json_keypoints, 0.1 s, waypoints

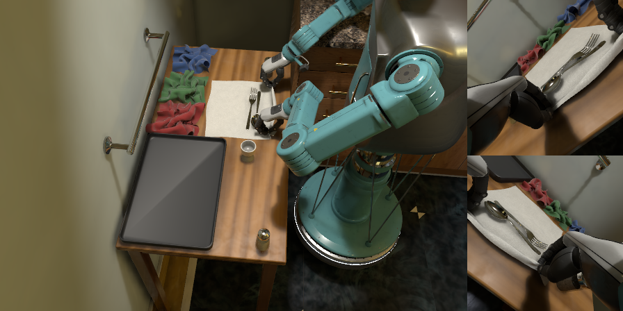R 400 -162 38, -6 -1 -100, 100 8 -6, 0, tips 15 42 122, 20 55 124, 4 53 123. L 381 37 12, 0 0 -100, -100 -9 0, 2, tips 17 -44 120, 20 -58 122, 4 -63 123. Base. Camera 343 957 1107, 10 -58 -81, -98 -18 0
{"right": {"points": [406.4, -161.0, 157.4, 389.8, -163.0, 38.2, 409.7, -161.3, 37.0], "thumb": [15.1, 42.5, 122.0], "index": [20.4, 54.5, 124.1], "middle": [4.3, 53.2, 122.9]}, "left": {"points": [381.4, 36.6, 131.9, 370.7, 36.2, 11.9, 392.2, 38.1, 11.9], "thumb": [16.8, -43.5, 119.7], "index": [20.4, -57.8, 122.2], "middle": [4.3, -62.6, 122.7]}, "base": [0.0, 0.0, 0.000]}

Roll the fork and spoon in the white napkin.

{"right": {"points": [405.3, -161.0, 157.2, 389.6, -162.9, 37.8, 409.5, -161.3, 36.8], "thumb": [17.4, 56.5, 115.9], "index": [19.9, 44.5, 120.0], "middle": [4.5, 50.8, 121.9]}, "left": {"points": [384.2, 37.0, 130.1, 374.1, 36.7, 10.1, 394.1, 38.4, 10.1], "thumb": [16.8, -49.2, 118.2], "index": [20.4, -52.8, 121.2], "middle": [4.3, -58.5, 122.7]}, "base": [-0.1, 0.3, 0.000]}
